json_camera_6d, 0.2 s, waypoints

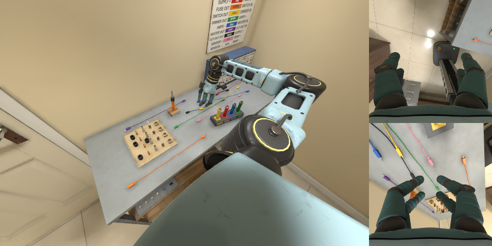R 105 -119 699, -21 65 73, 10 76 -64, 23, tips 19 -20 131, 19 20 131, -19 20 131, -19 -20 131. L -433 249 171, 0 65 76, 62 -60 51, 112, tips 19 66 131, 19 -66 131, -19 -66 131, -19 66 131. Base. Head -52 50. Camera 620, 0 -65 -76
{"right": {"position": [0.105, -0.119, 0.699], "rotation": [0.972, 0.062, 0.228, 0.101, 0.760, -0.641], "gripper": 0.023, "thumb": [0.019, -0.020, 0.131], "index": [0.019, 0.020, 0.131], "middle": [-0.019, 0.020, 0.131], "ring": [-0.019, -0.020, 0.131]}, "left": {"position": [-0.433, 0.249, 0.171], "rotation": [-0.785, -0.471, 0.403, 0.620, -0.597, 0.509], "gripper": 0.112, "thumb": [0.019, 0.066, 0.131], "index": [0.019, -0.066, 0.131], "middle": [-0.019, -0.066, 0.131], "ring": [-0.019, 0.066, 0.131]}, "base": [0.000, 0.000, 0.000], "head": [-0.901, 0.864]}

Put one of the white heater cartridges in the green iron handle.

{"right": {"position": [0.041, -0.106, 0.697], "rotation": [0.984, 0.125, 0.129, -0.012, 0.762, -0.647], "gripper": 0.023, "thumb": [0.019, -0.019, 0.131], "index": [0.019, 0.020, 0.131], "middle": [-0.019, 0.019, 0.131], "ring": [-0.019, -0.019, 0.131]}, "left": {"position": [-0.433, 0.249, 0.172], "rotation": [-0.784, -0.471, 0.404, 0.620, -0.597, 0.508], "gripper": 0.112, "thumb": [0.019, 0.066, 0.131], "index": [0.019, -0.066, 0.131], "middle": [-0.019, -0.066, 0.131], "ring": [-0.019, 0.066, 0.131]}, "base": [0.000, 0.000, 0.000], "head": [-0.899, 0.865]}
